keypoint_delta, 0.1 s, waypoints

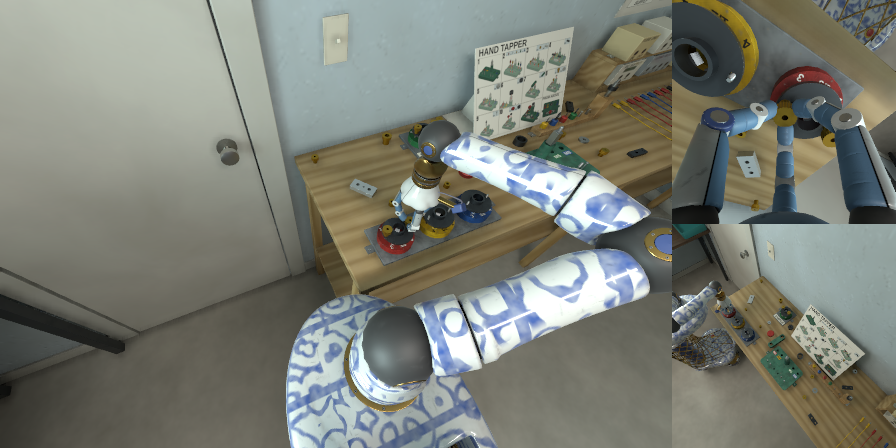R 193 594 431, 1 100 1, -91 1 -41, 18, tips 0 -16 146, 15 9 147, -14 10 147. Base. Head -22 55. Camera 675, 0 82 57, 100 0 0

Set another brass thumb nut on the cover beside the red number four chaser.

R501500499489501488511500513t500518490i472486482m527485482 B500500500 E501500
